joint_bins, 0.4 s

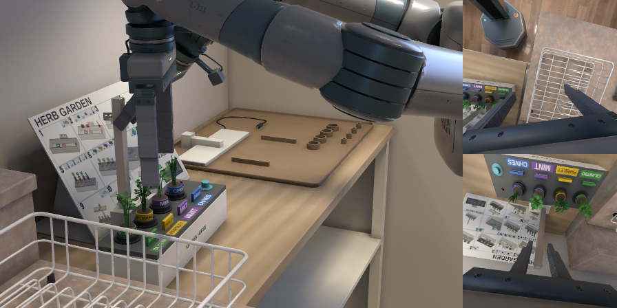R joints 110 5 -105 86 -109 83 -81, 751 28 282, 62 -18 -77, 28 96 0, 38. L joints 113 53 -95 87 103 -104 35, 625 400 331, 0 0 -100, 0 100 0, 128. Torso joints 720. Base. Camera 440 1409 697, 7 -94 -33, -100 -7 -2

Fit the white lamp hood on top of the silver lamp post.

144 134 139 128 144 144 134 76 128 127 128 127 128 128 128 255 128 128 128 128
